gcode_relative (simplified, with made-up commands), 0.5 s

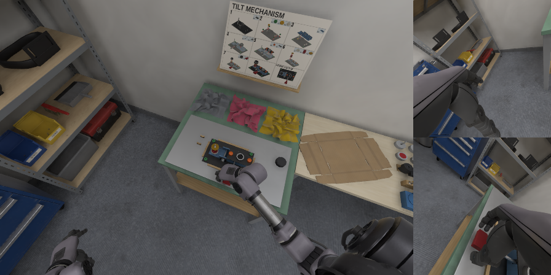R 355 -260 817, -5 -8 -100, 87 49 -9, 55, tips 15 12 124, 24 81 126, 5 82 126, -11 40 66, -27 37 60. L 456 338 888, 0 0 -100, -100 0 0, 96, tips 15 12 123, 26 -105 124, 5 -106 125, -16 -106 122, -40 -102 103. Base. Head -36 60. Camera 214 -39 1668, 41 -29 -87, -58 -81 0

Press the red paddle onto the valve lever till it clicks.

T1 G91 G1 X0.0 Y0.0 Z0.0 A0.0 B0.0 C0.0 S43.0
T1 M100 (thumb) 0.1 4.7 1.0
T1 M100 (index) -0.3 -7.2 -0.3
T1 M100 (middle) 0.0 -7.9 0.1
